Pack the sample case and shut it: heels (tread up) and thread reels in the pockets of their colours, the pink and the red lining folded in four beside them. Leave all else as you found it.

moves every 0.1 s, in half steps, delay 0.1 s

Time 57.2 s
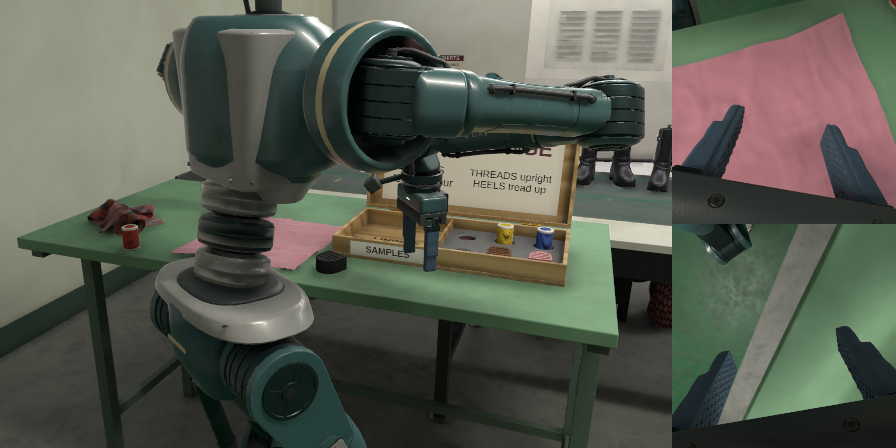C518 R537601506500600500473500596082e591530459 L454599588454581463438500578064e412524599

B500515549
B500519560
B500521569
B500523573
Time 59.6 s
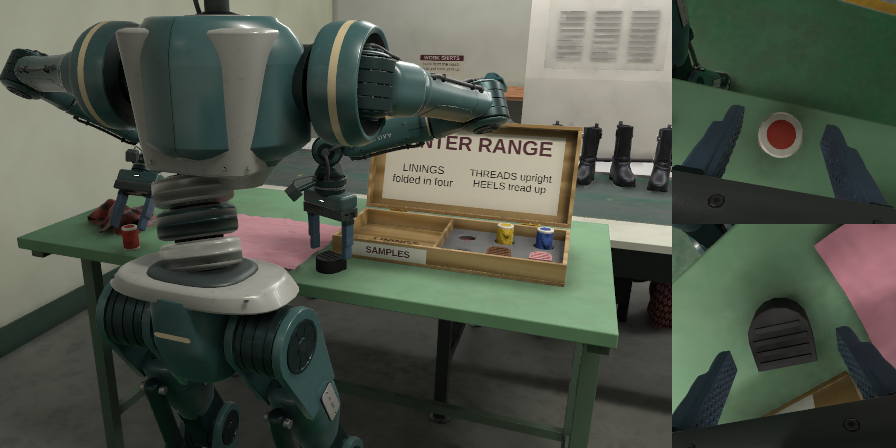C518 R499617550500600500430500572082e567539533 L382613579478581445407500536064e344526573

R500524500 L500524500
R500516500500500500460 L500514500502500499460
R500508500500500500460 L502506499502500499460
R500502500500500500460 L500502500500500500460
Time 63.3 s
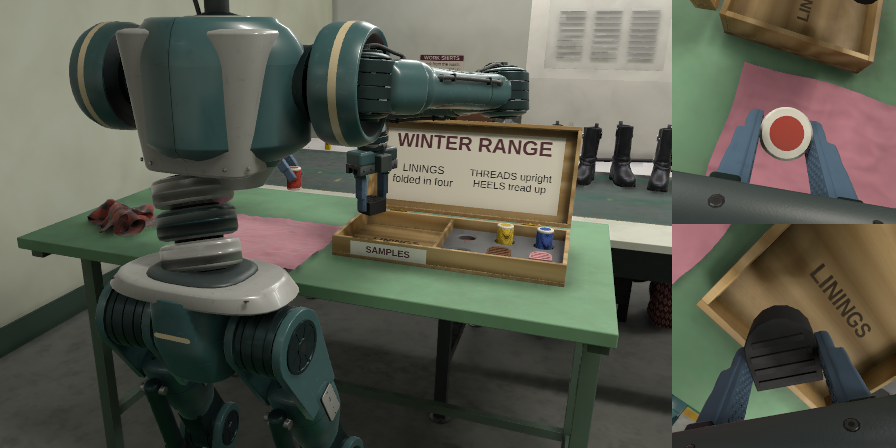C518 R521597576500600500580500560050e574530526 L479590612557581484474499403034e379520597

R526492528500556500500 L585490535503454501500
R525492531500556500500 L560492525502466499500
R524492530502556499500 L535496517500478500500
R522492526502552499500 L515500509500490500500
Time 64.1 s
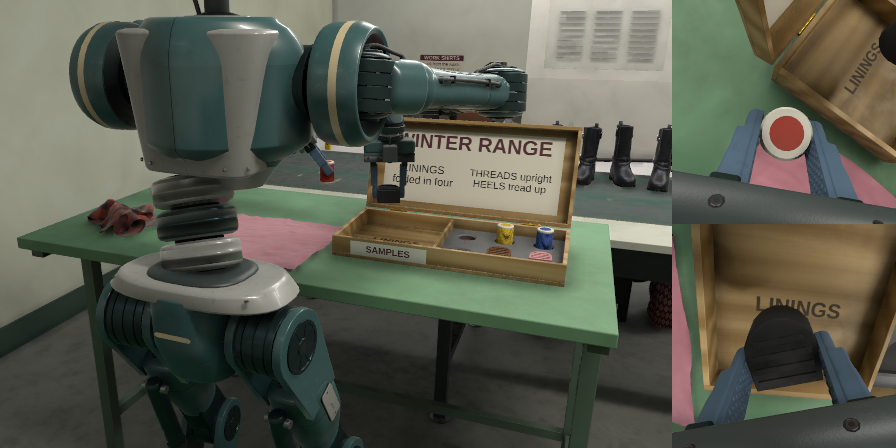C518 R531594587500600500600500492050e573530527 L496588619559581504506500400034e398512600

hold
hold
hold
B500498495
B501494482
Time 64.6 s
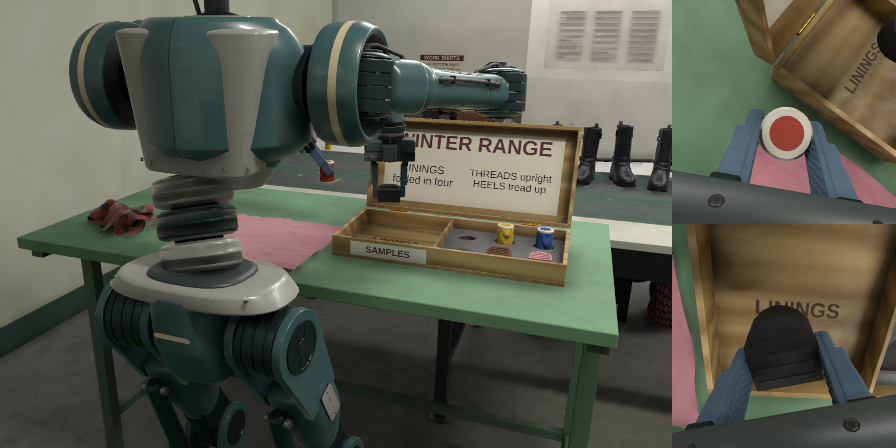C518 R531594587500600500600500490050e573530527 L496588619559581504506500400034e398512600

B501488463
B502482447
B502479438
B502479438
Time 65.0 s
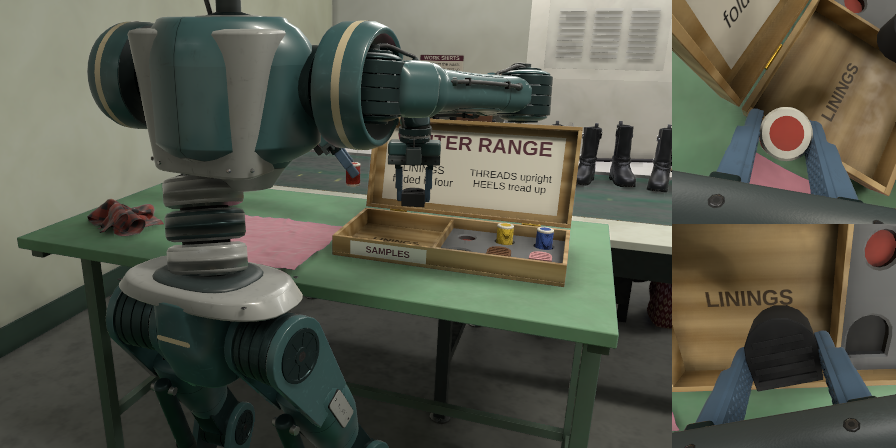C518 R550594573500600500597500477050e584530508 L520588609559581495492500400034e420512605

B501482445
B501486459
B501493477
hold
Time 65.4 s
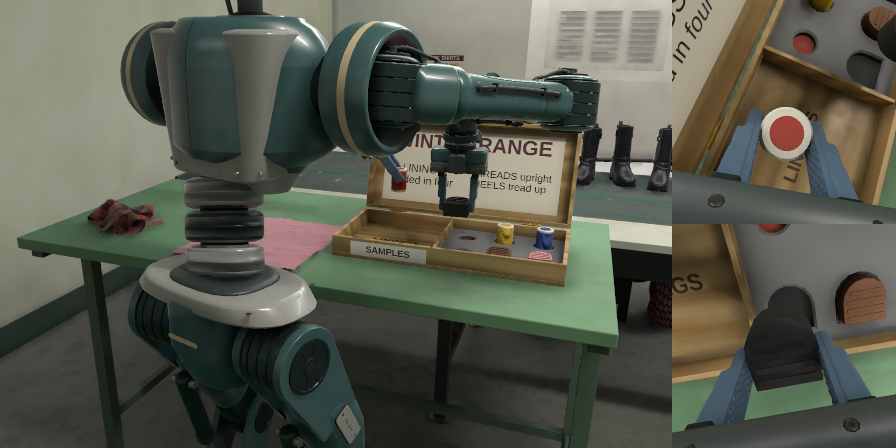C518 R566594558500600500594500465050e591530489 L540588598557581488479500402034e441512606

hold
hold
hold
hold
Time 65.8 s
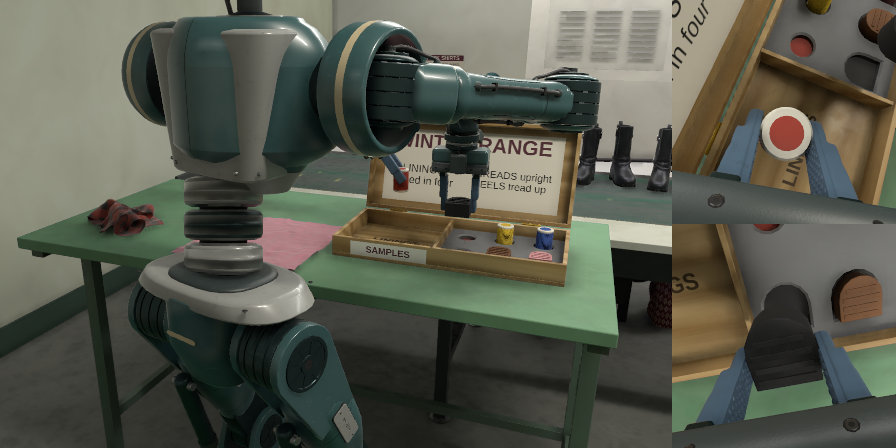C518 R565594559500600500594500465050e590530490 L540588599558581488480500402034e440512606

hold
R500500500
R500506500
R499516498
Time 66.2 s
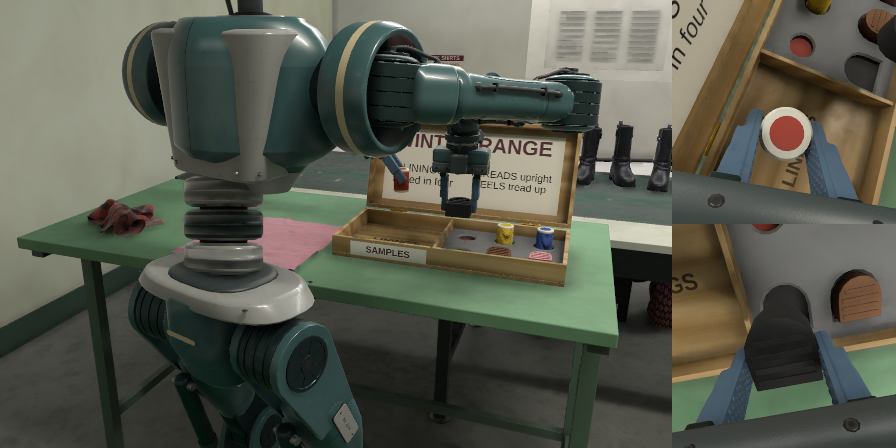C518 R565594559500600500594500465050e590531490 L540588599558581488480500402034e440512606

R499532498
R501544497500502500500
R501554497
R501560497500502500500
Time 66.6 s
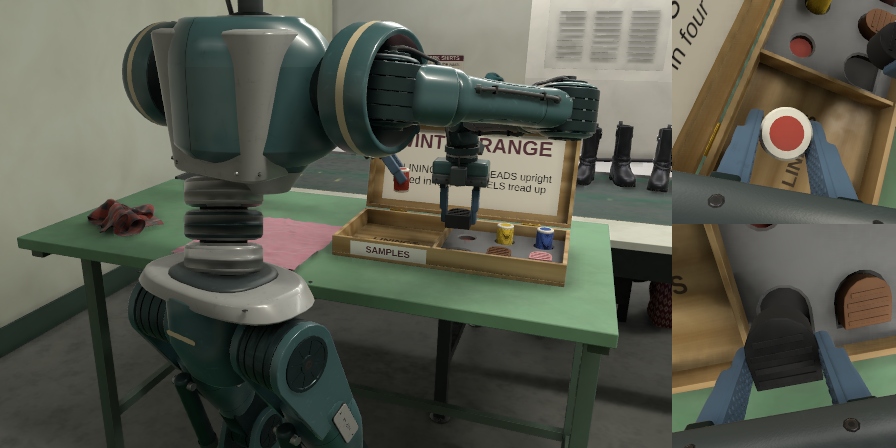C518 R565601558500600500593500464050e590533490 L540588599558581488480500402034e440512606

R499556496500502500500
R501548497
R499538498
R500532500
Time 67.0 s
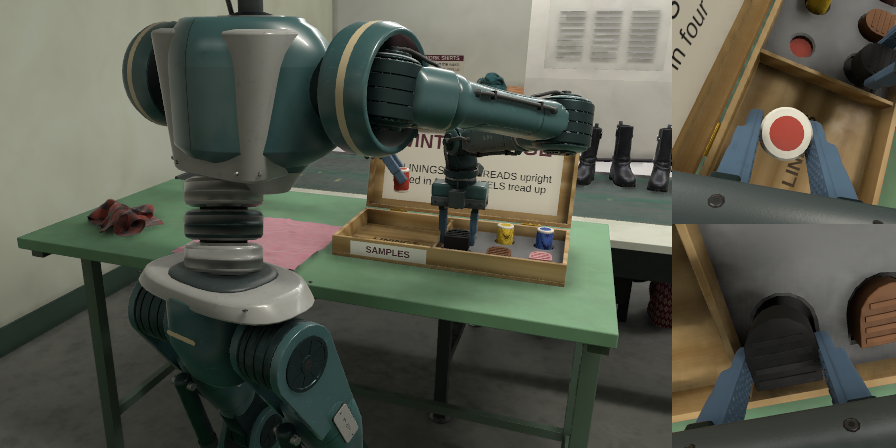C518 R565613558500600500593500463050e589539490 L540588599558581488480500402034e440512606

R500524500
R500520500
R500514500
R500510500500500500511
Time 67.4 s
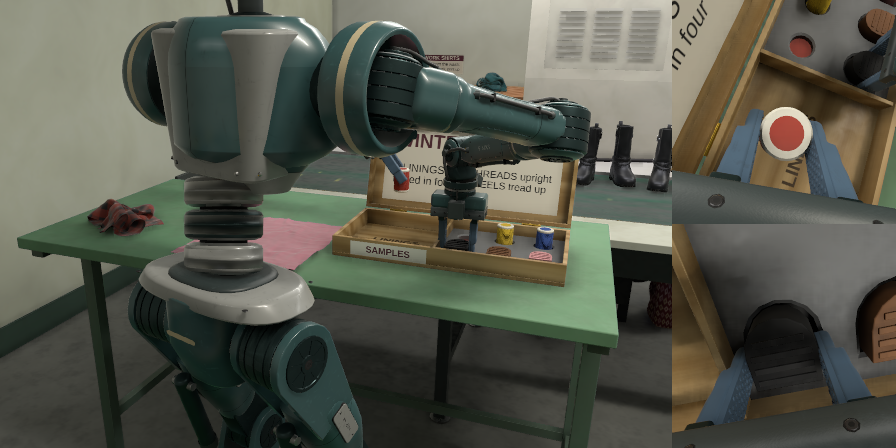C518 R565618558500600500593500463050e588542491 L540587599558581488480500402034e440512606

hold
R497510499
hold
hold
hold
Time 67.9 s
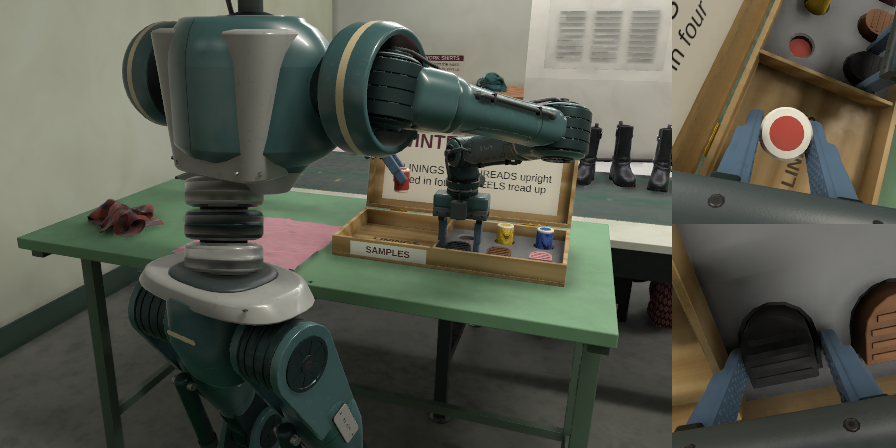C518 R566617558500600500593500463059e588542490 L540588598558581488479500402034e440512606

hold
R491502501
R491490501
R496468501
R506444501502498499500 L502500499
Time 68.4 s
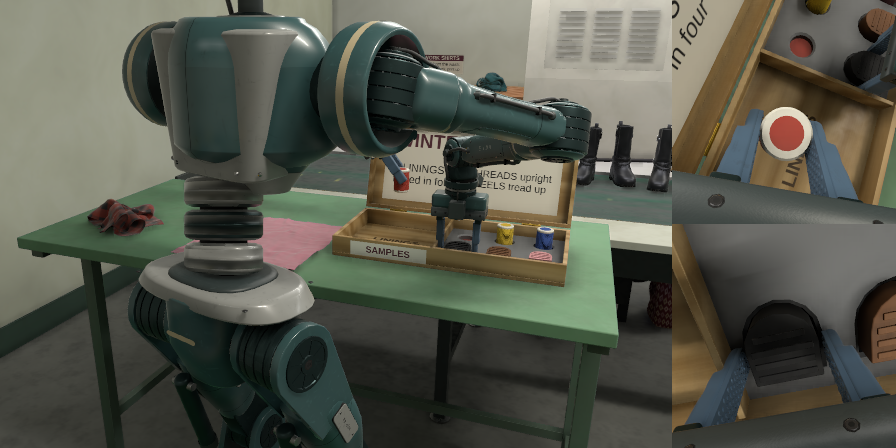C518 R565617558500600500593500463060e588541490 L540588599558581488480500402034e440512606

R519436497500490500500 L514504493
R536440493500480500487 L535512484
R556450490500468500500 L564522470
R571460487498458501500 L588530459
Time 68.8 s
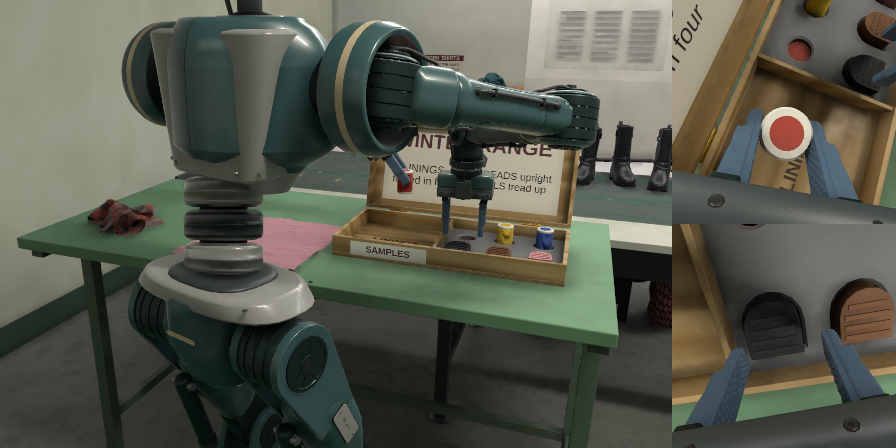C518 R570604557500600500596500473051e591534486 L545589596558581488479500402034e448514605

R572470486498458501500 L599534454
R566476488498462501500 L600534456500498500500
R546486489500472500500 L576524467
R530490495499482498500 L548516478
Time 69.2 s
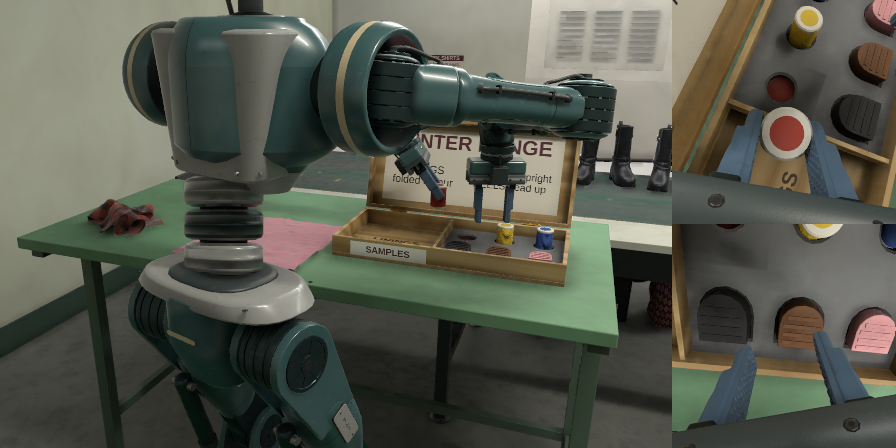C518 R583598554500600500600500498048e593532482 L562596588557581488480500402034e463519599

R515494497499490498500 L522506490
hold
hold
hold
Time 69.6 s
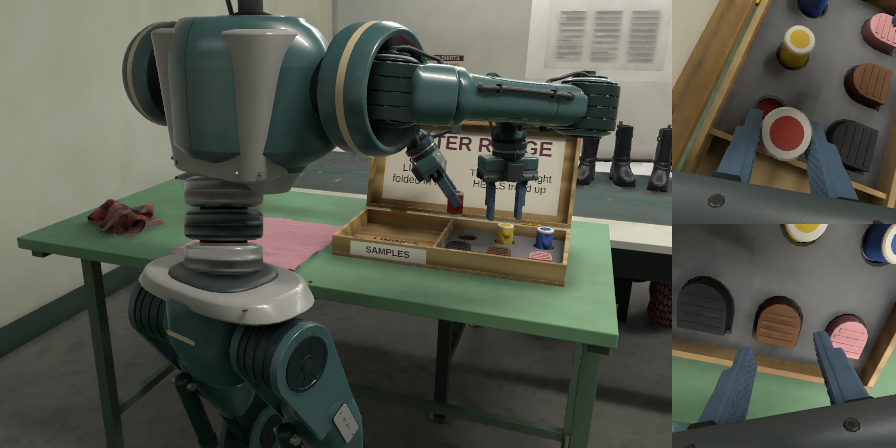C518 R587597553500600500600500507048e593531480 L569598585557581488480500402034e469522595

hold
L506508501
L513516501
L523530502
L532538505
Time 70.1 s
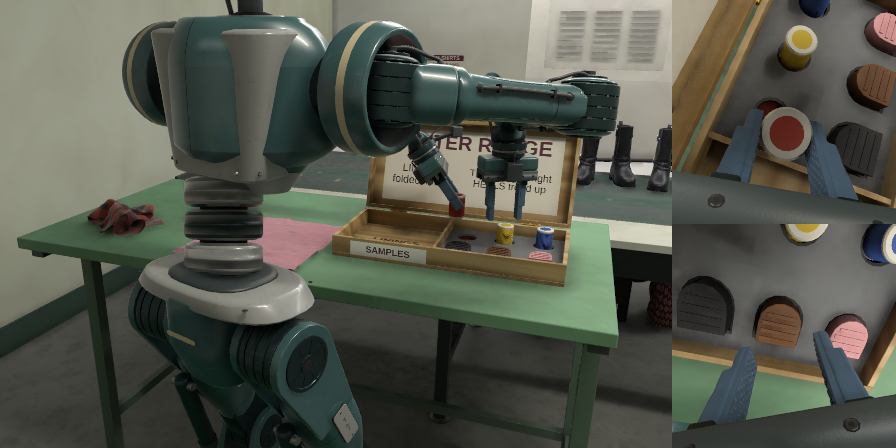C518 R587597553500600500600500507048e593531480 L571601586557581488480500402034e472526594

L530544506
L527542504
L516538502
L508532502
